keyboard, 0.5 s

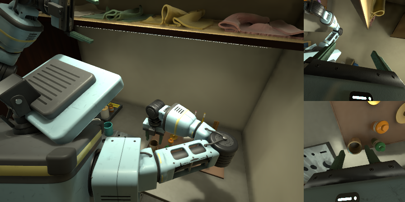R 31 651 580, 0 100 0, 93 0 -36, 61. L -190 87 557, 92 32 -21, 31 -95 -4, 110. Base. Camera 734, 2 57 82, 100 -3 0

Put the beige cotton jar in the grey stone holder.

R> d2 f21 s1
